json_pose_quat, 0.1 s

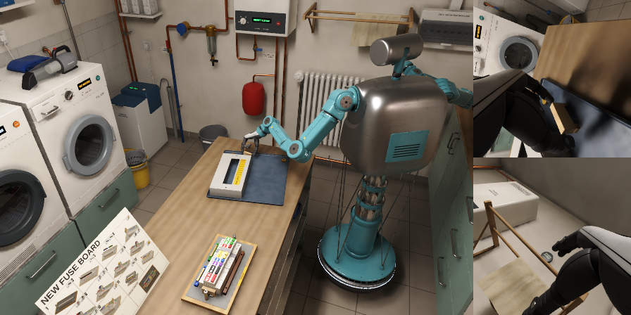R 529 -257 1294, 97 -11 -22, 25 32 91, 96, tips 15 -12 123, 21 106 124, 4 106 125. L 290 631 887, -31 28 -91, -67 -75 0, 41, tips 15 -8 124, 16 -85 125, 6 -43 74. Base. Camera -1310 910 2014, 81 -11 -58, -15 -99 -3
{"right": {"position": [0.529, -0.257, 1.294], "rotation": [0.531, 0.484, 0.614, 0.326], "gripper": 0.096, "thumb": [0.015, -0.012, 0.123], "index": [0.021, 0.106, 0.124], "middle": [0.004, 0.106, 0.125]}, "left": {"position": [0.290, 0.631, 0.887], "rotation": [0.077, -0.912, 0.348, 0.201], "gripper": 0.041, "thumb": [0.015, -0.008, 0.124], "index": [0.016, -0.085, 0.125], "middle": [0.006, -0.043, 0.074]}, "base": [0.000, 0.000, 0.000]}

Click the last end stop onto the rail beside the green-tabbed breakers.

{"left": {"position": [0.290, 0.631, 0.884], "rotation": [0.077, -0.913, 0.348, 0.200]}}
